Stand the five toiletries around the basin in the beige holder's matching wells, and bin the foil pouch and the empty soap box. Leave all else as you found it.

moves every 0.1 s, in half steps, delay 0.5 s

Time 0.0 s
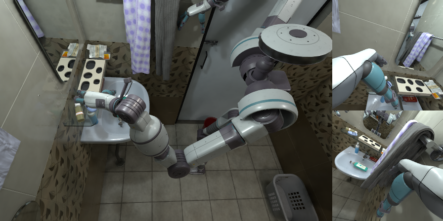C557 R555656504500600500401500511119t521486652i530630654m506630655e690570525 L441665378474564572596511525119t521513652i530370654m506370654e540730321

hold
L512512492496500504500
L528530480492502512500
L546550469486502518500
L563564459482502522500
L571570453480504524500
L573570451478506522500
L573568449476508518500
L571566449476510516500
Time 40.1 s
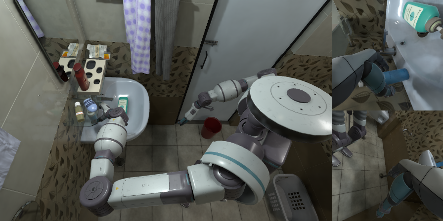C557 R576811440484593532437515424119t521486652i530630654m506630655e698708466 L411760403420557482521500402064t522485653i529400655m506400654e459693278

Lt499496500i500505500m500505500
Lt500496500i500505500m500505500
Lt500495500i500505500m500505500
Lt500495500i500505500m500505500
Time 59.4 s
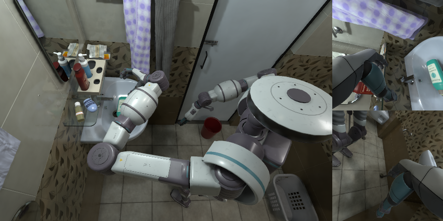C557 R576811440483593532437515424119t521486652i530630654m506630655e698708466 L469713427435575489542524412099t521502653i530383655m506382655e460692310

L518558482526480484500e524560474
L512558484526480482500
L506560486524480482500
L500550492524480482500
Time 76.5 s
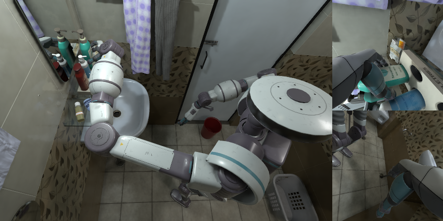C557 R576812440484593532437515424119t521486652i530630654m506630655e698708466 L410687460419559497503500400087t521495653i530387654m506388654e458666324

L516490502t500501500
hold
hold
L500498500i500499500
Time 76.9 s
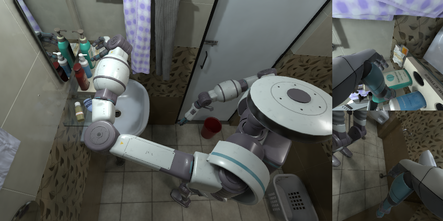C557 R576811440483593532437515424119t521486652i530630654m506630655e698708466 L421678460419558497503500400082t521493653i530390655m506390655e459663325

hold
hold
hold
L500500500
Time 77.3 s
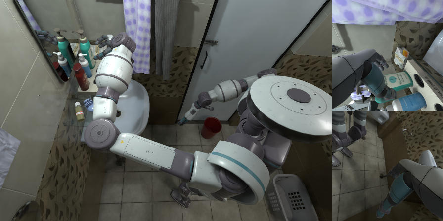C557 R576812440484593532437515424119t521486652i530630654m506630655e698708466 L423677461419558497503500400083t521494653i530390655m506390655e459662325

hold
hold
hold
Lt500504501i498496501m500511498
Lt500511501i495489501m500533484
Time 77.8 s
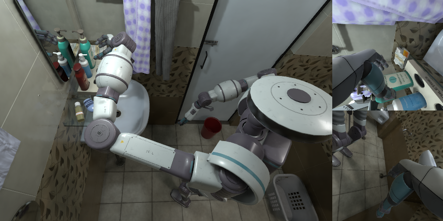C557 R576811440484593532437515424119t521486652i530630654m506630655e698708466 L423677461419559497503500400083t521494653i530390655m506390655e459662325

Lt500516500i493484499m502551456
Lt500515498i494487497m503539447
Lm502519463
hold
Lm500501493
Lm500500495
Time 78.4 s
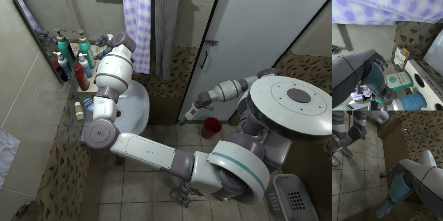C557 R576811440484593532437515424119t521486652i530630654m506630655e698708466 L424677461419558497503500400084t521502654i526380656m506416644e459662325

hold
hold
hold
hold
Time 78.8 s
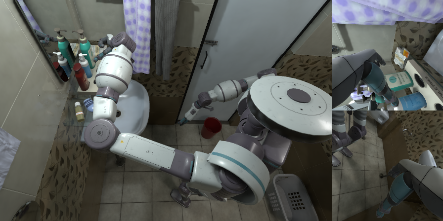C557 R576811440484593532437515424119t521486652i530630654m506630655e698708466 L423677461419558497503500400085t521514652i522371653m508446598e459662325

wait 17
L500498502500498498500t500496501i500503501
L502494508502494492500t500491502i499510502
L502490514506492484500t500489501i499513502e508490520
L502486522508488476500t500489501i500513501e510488530
L502480526510484470500t500489500i500511500e513490538
L502484528512482466500t500489500i500510500e515494542
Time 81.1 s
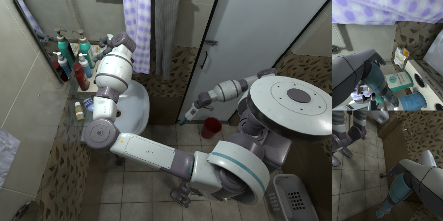C557 R576811440484593532437515424119t521486652i530630654m506630655e698708466 L423677461419559497504500400085t521514652i522371653m508446593e459662326

L502478526512482468500t500490500i500510500
L502480526512482468500t500490500i500511500
L502484526512482468500t500490500i500511500
L502482526512484468500t500491500i501511500
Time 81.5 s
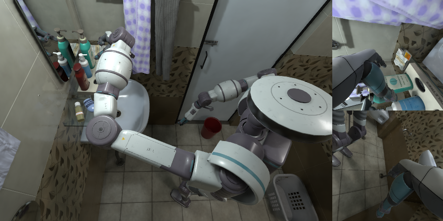C557 R576811440484593532437516424119t521486652i530630654m506630655e698708466 L424675464428570494511504401064t521500654i521386655m508446593e461660332

L500482524510484468500t500491500i501510500
L500484524510482468500t500491500i500506500
L500484526512482468500t500490500i500506500
L500484526512482468500t500499499i500504499m500500499
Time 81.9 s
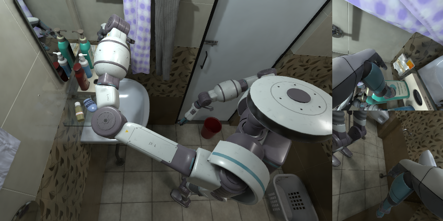C557 R576811440484593532437516424119t521486652i530630654m506630655e698708466 L425671470449586493527508404044t521488654i521400655m508446593e465659341

L500484524512482468500t501494498i502511498m500500497
L502484524512482470500t500499500i500501500m501500500
L500484524512484470500i500500501m500500501
L500484524512482470500t500493499i500505499m500500499
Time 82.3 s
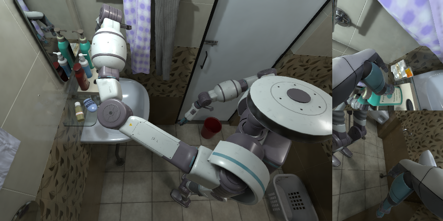C557 R576811440484593532437516424119t521486652i530630654m506630655e698708466 L426668475473596496541508409028t521476654i522410655m508446593e469656350

L500488522512480470500t500499500i500498500m500500501
L500494522512480470500m500500501
L498496522512478472500i499495501
L496500522514476474500t500501500
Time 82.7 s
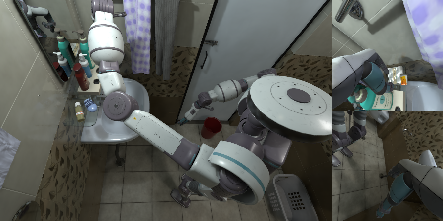C557 R576811440484593532437516424119t521486652i530630654m506630655e698708466 L428665481497600503554504416020t522472653i523416654m509446592e474654357

L496504522514474476500
L494512520514472478500e496514496
L494514518514468482500e490520490
L492522514512466486500
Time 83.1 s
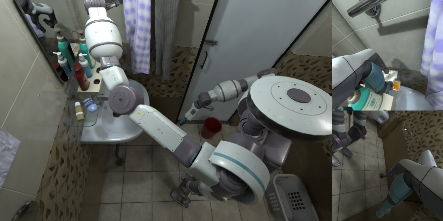C557 R576811440484593532437516424119t521486652i530630654m506630655e698708466 L428663487519597513566497425019t522470653i523414655m509446593e478651363

L492526514512466490500
L490534512510464494500
L490538510510462498500
L490540510508462500500
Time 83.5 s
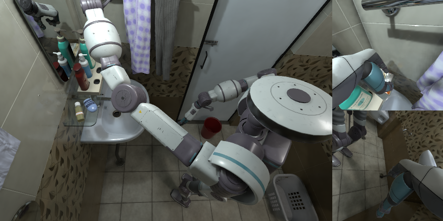C557 R576811440484593532437515424119t521486652i530630654m506630655e698708466 L428664492531591528579492440020t521471653i522413655m509446593e478654363

L488544508506462502500
L488546506504462506500
L488550506502462510500
L486552506502464512500
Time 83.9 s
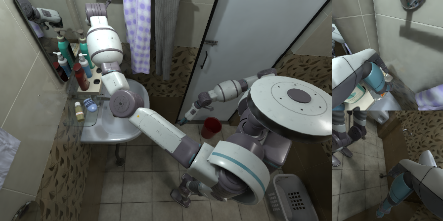C557 R576811440484593532437515424119t521486652i530630654m506630655e698708466 L426670495527586544592490462020t521471653i522413655m509446593e476662360

L482554506500466512500e514516518
L472560514500472510500e524508528
L462564521500480506500
L464554522
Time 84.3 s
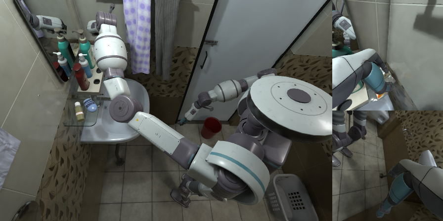C557 R576811440484593532437515424119t521486652i530630654m506630655e698708466 L422679497511584553599494489020t521471653i522414655m509446593e477669360

L470540518
L482520510
hold
hold
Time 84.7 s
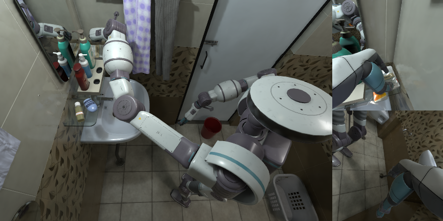C557 R576811440484593532437516424119t521486652i530630654m506630655e698708466 L416691499492584554599502512020t521471653i522414655m509446593e481672366

hold
hold
hold
L498502502
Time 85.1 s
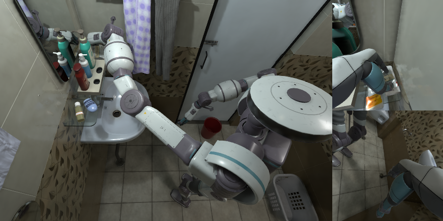C557 R576811440484593532437515424119t521486652i530630654m506630655e698708466 L411698503491584554599502514020t521471653i522414655m509446593e485672371

L496502502
hold
hold
hold
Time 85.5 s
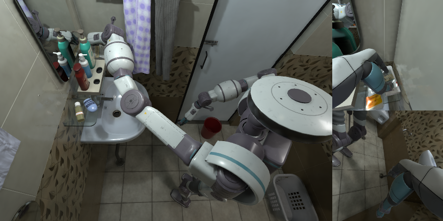C557 R576811440484593532437515424119t521486652i530630654m506630655e698708466 L411698502490584554599502514020t521471653i522414655m509446593e485672370

hold
L500502500
L498506502
L496510502
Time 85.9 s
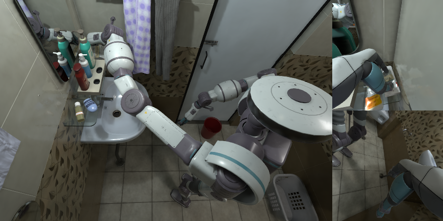C557 R576811440484593532437515424119t521486652i530630654m506630655e698708466 L410699503490584554599502514020t521471653i522414655m509446593e486671371

L496512502
L498512504
L498510504e502494504
L498510504e500492502
L498510500e500494502
L498512500e500498502
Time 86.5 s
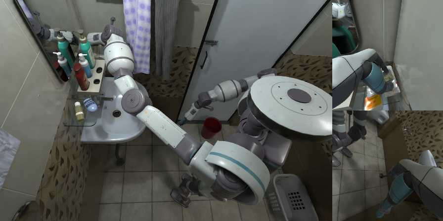C557 R576811440484593532437515424119t521486652i530630654m506630655e698708466 L410700503490584554599502514020t521471653i522414655m509446593e486672372

L498506502e500500502
L500510500e500504502
L502508500e500504500
R500500500 L500500500
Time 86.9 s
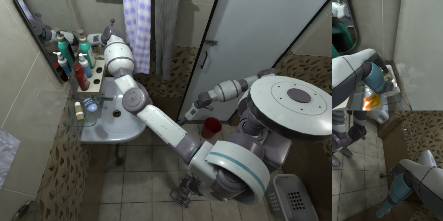C557 R576811440484593532437515424119t521486652i530630654m506630655e698708466 L409703504490584554599502514020t521471653i522414655m509446593e487671372

hold
hold
hold
Lt499500501
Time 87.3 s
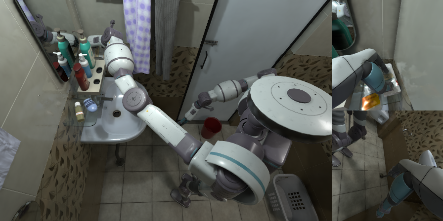C557 R576811440483593532437515424119t521486652i530630654m506630655e698708466 L409705504490584554599502514020t522470653i522414655m509446593e487671372

hold
Li500501500
Lt500497500i501505500
L498502502t500494500
Lt500494500i501505500
L496502500t499494500i500505500
Lt499494499i500506500
L496502500t499493499i500506500
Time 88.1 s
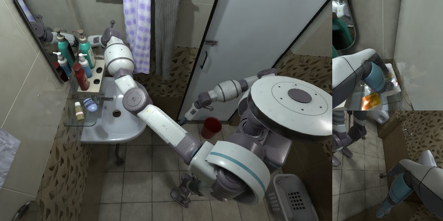C557 R576812440484593532437515424119t521486652i530630654m506630655e698708466 L409705503490584554599502514019t522470654i522414655m509446593e487671372

L496502500i501507500
L496502500t499495500i501507500
L496502500t499495500i501508500
Lt499495499i501508499
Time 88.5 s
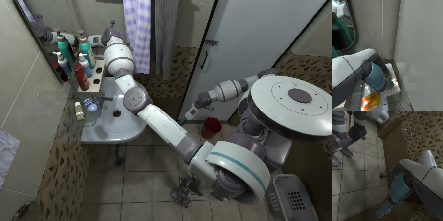C557 R576812440483593532437515424119t521486652i530630654m506630655e698708466 L409705504490584554599502514011t522465654i523420655m509446593e487671373

L496502500t499494500i501509499
Lt499494500i501508499
Li501508498
L498502502t499496499i501504499
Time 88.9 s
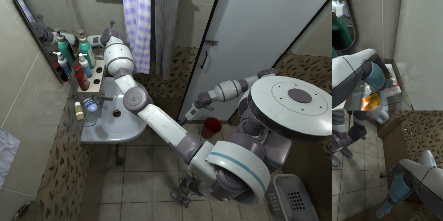C557 R576812440483593532437515424119t521486652i530630654m506630655e698708466 L408705504490584554599502514003t522460654i524426656m509446593e488671373

Lt499492497i501506498m500500499
Lt500489496i502509497m500500496
Lt500487496i502512496
Lm500500496
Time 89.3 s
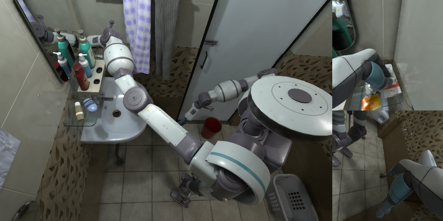C557 R576812440483593532437515424119t521486652i530630654m506630655e698708466 L408705503490584554599502514000t522457655i525433656m509446593e488671373

Lm500500496
Lm500500496
Lm500500496
Lm500500496
